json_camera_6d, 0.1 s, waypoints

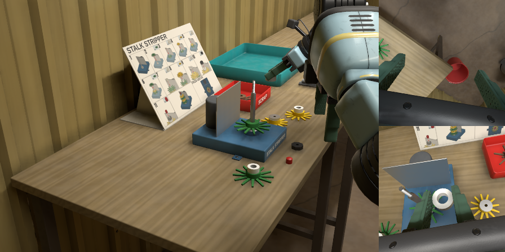R 244 -156 1300, -67 46 59, 44 -40 81, 30. L 252 -10 813, 2 91 42, -11 42 -90, 110. Base. Camera 629, -2 -91 -42
{"right": {"position": [0.244, -0.156, 1.300], "rotation": [-0.604, -0.794, -0.067, 0.437, -0.401, 0.805], "gripper": 0.030}, "left": {"position": [0.252, -0.010, 0.813], "rotation": [0.993, 0.028, -0.114, -0.115, 0.424, -0.899], "gripper": 0.110}, "base": [0.000, 0.000, 0.000]}

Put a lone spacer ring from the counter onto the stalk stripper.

{"right": {"position": [0.208, -0.163, 1.264], "rotation": [-0.605, -0.793, -0.073, 0.427, -0.400, 0.811], "gripper": 0.000}, "left": {"position": [0.253, -0.010, 0.813], "rotation": [0.993, 0.028, -0.114, -0.115, 0.424, -0.898], "gripper": 0.110}, "base": [0.001, 0.000, 0.001]}
